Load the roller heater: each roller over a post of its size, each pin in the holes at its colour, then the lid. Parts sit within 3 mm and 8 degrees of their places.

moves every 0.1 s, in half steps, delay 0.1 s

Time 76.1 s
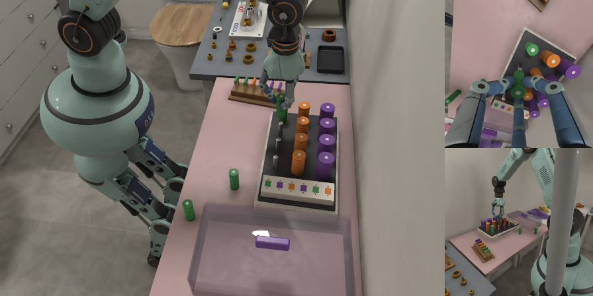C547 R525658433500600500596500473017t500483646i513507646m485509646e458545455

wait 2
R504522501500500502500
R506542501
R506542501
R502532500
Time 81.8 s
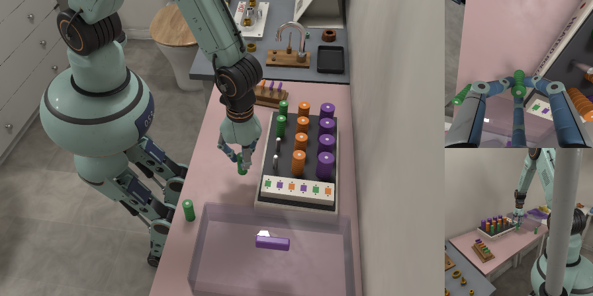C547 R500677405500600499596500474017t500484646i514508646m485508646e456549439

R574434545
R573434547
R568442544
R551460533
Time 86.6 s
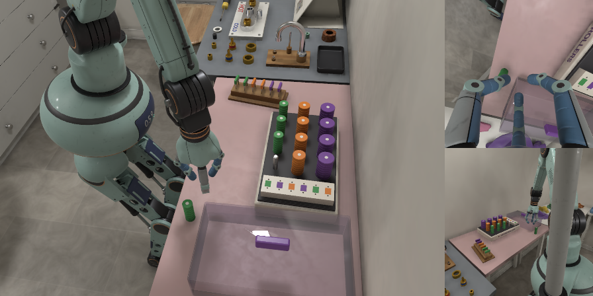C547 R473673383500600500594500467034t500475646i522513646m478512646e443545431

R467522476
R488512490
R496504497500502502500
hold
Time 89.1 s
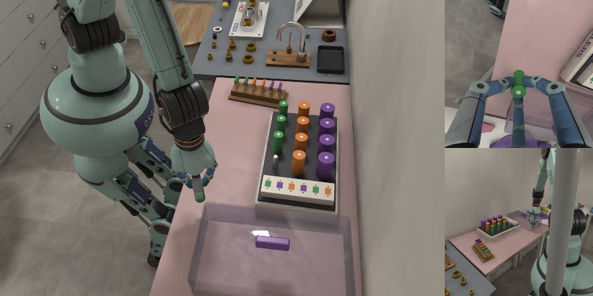C547 R475673382500600500594500465018t500483645i514508646m485508646e444546430

R594468544
R596468546
R594468546
R596466546
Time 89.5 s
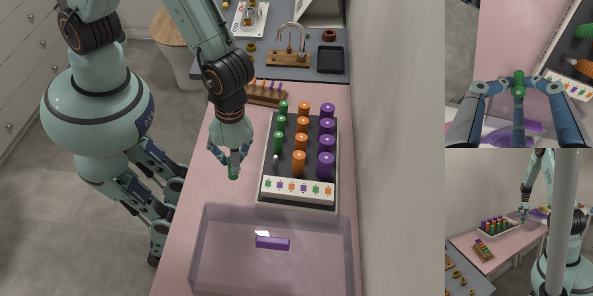C547 R495666392499600499594500465018t500483645i514508646m485508646e449545437

R594468544
R588470543
R565478533i489492494m513494494
R539486519
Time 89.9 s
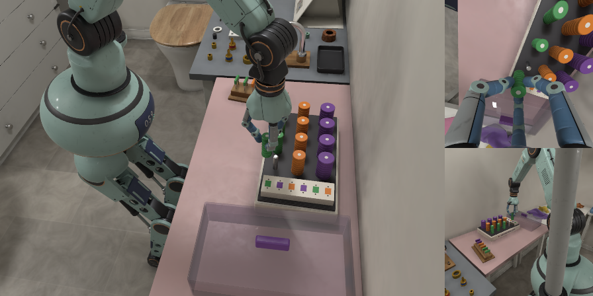C547 R515659402499600500594501465018t500483645i514508646m485508646e456547442

R519492507
hold
hold
hold
hold
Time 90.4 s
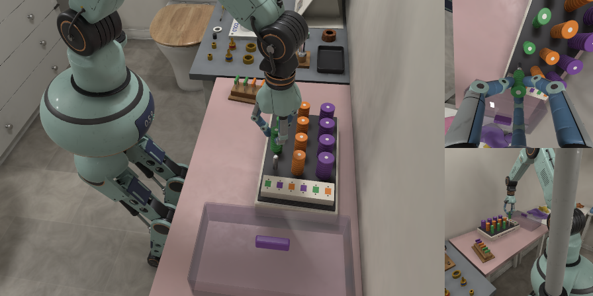C547 R519658404500600500594500465018t500483645i514508646m485508646e457548443

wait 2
R502524500
R504546501
R504544501
R502534500
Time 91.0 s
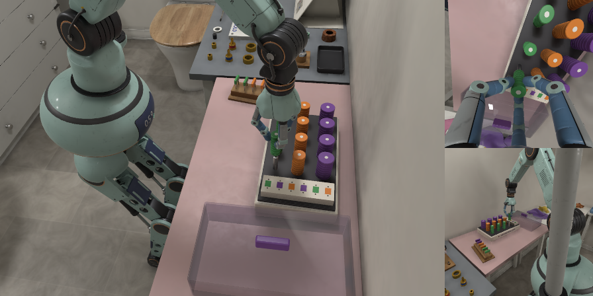C547 R519663404500600500594500465018t500483645i514508646m485508646e459550442

R498540500
R498552500
R500546500
R500532500
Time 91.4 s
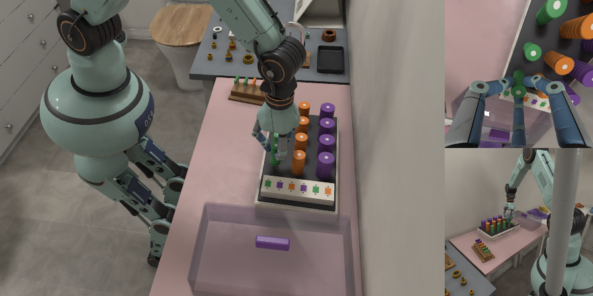C547 R519672404500600500594500465018t500483645i514508646m485508646e463554440

R500518500
hold
hold
Rt500505498i494496497m506497497
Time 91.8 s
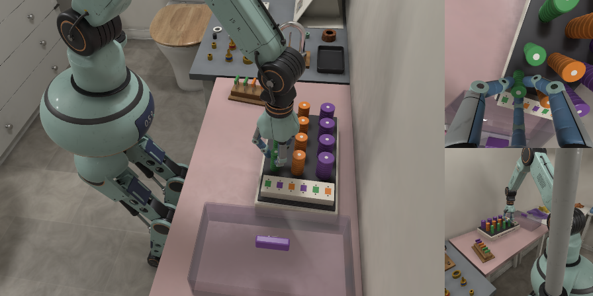C547 R519677404500600500594500465018t500483646i515508646m485508646e465556439

R500500500t500499500i499500500m501500500
Rt500498500i502501500m498501500
Rt500496500i504502500m497502500
Rt500494500i506504500m495503500
Ri506504500m495503500
Rt500497501
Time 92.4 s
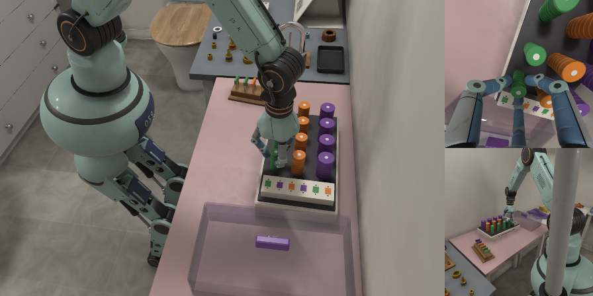C547 R519677404500600500594500465029t500477646i519511646m481511646e465556439

R500492500t500501501i500501500m499501500
R500464502t500502500i495497499m505497499
R501434508t500503500i497498500m503498500
R505424531500498502500t500503499i497498499m503498499
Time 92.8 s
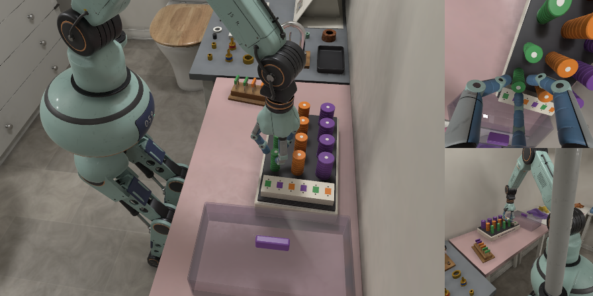C547 R519671404500600500594500465029t500477646i519511646m481511646e463554440

R510432561500494502500t500508497i493496497m507496497
R514466587500478500500t500502499i498499499m502499499
R515498602500462500500t500504499i494497498m506497498
R519514607502456500500t500498501i501501501m499501501
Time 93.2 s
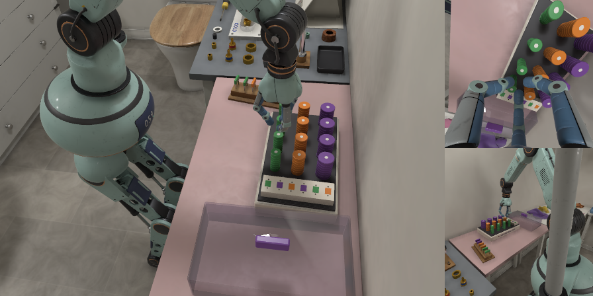C547 R521661419500600499597500476018t500482645i515508644m485508644e458547448

R518518609502456500500t500502499i497498499m503498499
R516518608502456500500t500496502i505503503m495503503
R516518608502454500500
R517522606502454500500
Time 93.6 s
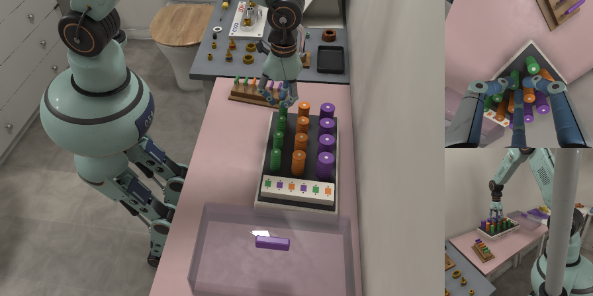C547 R525664443500600499599500510020t500481645i515509645m485508645e460546457

R517524606500456500500
R517528606502456500500
R517534602502456498500
R516536596502458498500
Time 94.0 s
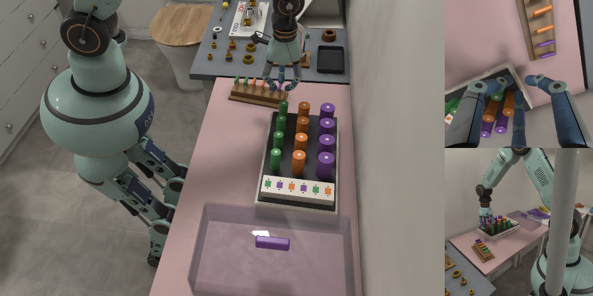C547 R529670466499600499590501543026t500479647i518511647m482510647e464548466

R512534583502462500500
R507524554502476500500
R504512525502488498500
R501504508
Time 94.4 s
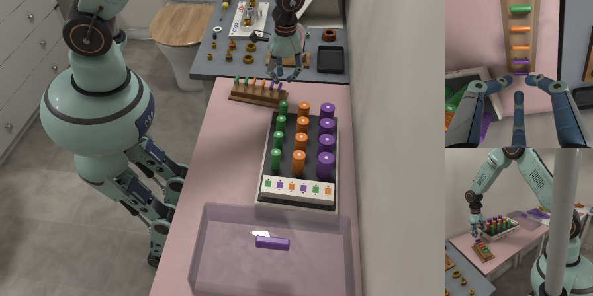C547 R531676481500600500578501563026t500479647i518511647m482510647e470552474

R500500502500500500500
hold
hold
hold
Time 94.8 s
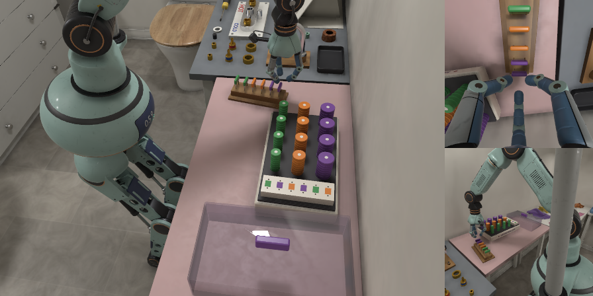C547 R531677482500600500577500564026t500479647i518511647m482510647e470553474

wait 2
R491522505t500505500i496497500m504497500
R483542507
R487542506t500505500i495497500m505497500
R494534501t500505500i495497500m505498500
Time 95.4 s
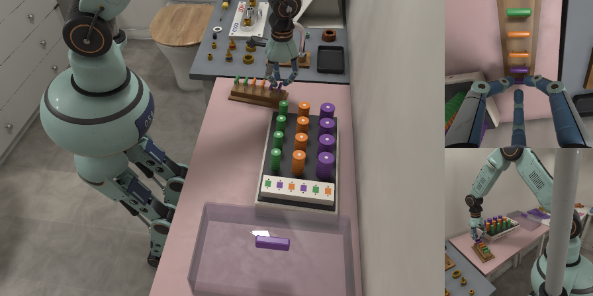C547 R529681483500600500577500563020t500483647i516509647m484509647e471554475

R500522500t500505500i495497500m505498500
R500510500t500505500i495497500m501500500
R498504500t500500499i495497500m500500499
Rt500499500i494497500
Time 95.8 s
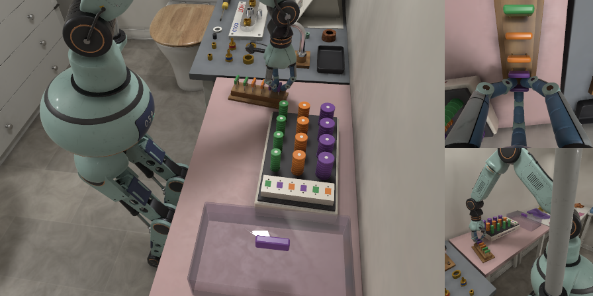C547 R529686483500600500577500563011t500488647i511506647m487508648e474557475

Ri494497499
Rt500505498i494498496m507496497
Rt500509496i490495493m512493494
Rt500511494i487493490m517491491
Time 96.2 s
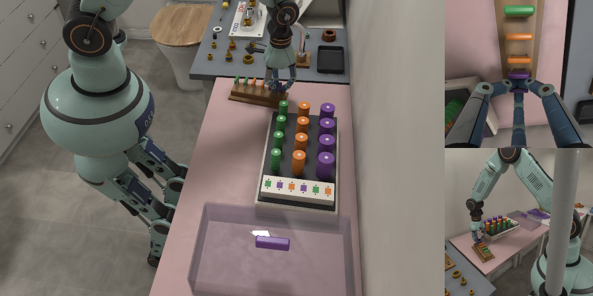C547 R528686483500600500577500563007t500489646i507503647m486508647e474557475

R500496500t500506497i491496494m512494494
R500480500t500505498i492497495
R500458500
R501432494
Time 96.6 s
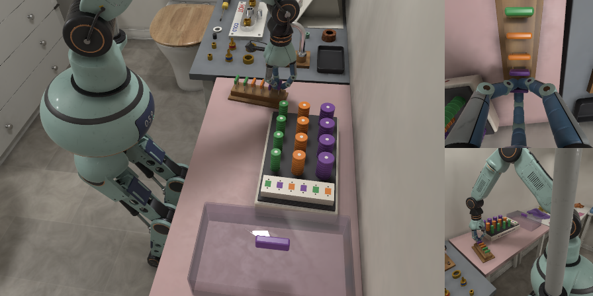C547 R528683483500600500577500563005t500491645i506502646m487507647e473556475

R501412484i491498495
R501412458500498500500
R502424429t500507497i489497494m513492493
R505444408500496500500t500508496i488496493m514491492
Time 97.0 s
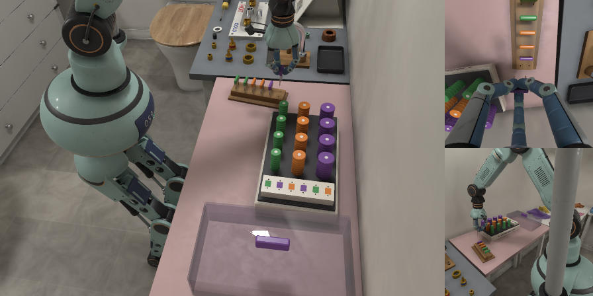C547 R529666476501600500577500564004t500491645i506502646m487508647e464547472

R505462397i487496492m515491491
R503478395500496500500
R504486393498494498500
R503492387498494498500t500506497i490497495m513492493
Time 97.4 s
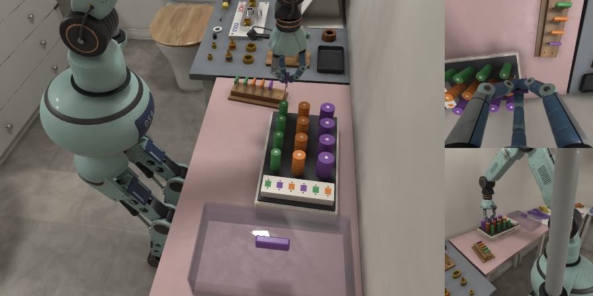C547 R530658454501600500575499567004t500492645i506502645m487507647e459544464

R503498387498496500500t500507496i488496493m514491492
R504500389498496500500m515491491
R504500389498496498500
R504502391498496498500i489497494m514491492
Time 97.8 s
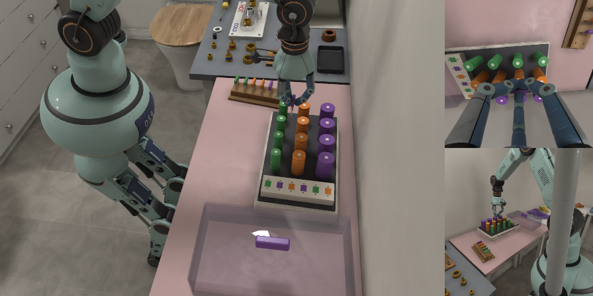C547 R531657429502600500572498569004t500492645i506502646m487507647e460547454

R504502389498494500500t500505497i490498495m513492493
R505500387498494500500t500506497i489497494m514491492
R504502391498496498500i490498495m513492493
R502506391498496498500i489498494m514491492
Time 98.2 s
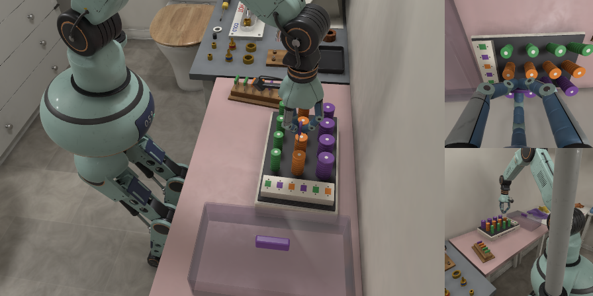C547 R532657405503600500569498572004t500491645i506502646m487507647e463552444

R503514397498496498500t500508496i488497493m516491491
R503538421t500507497i489498494m514491492
R502558450496498499500t500508496i488497493m516491491
R502548478
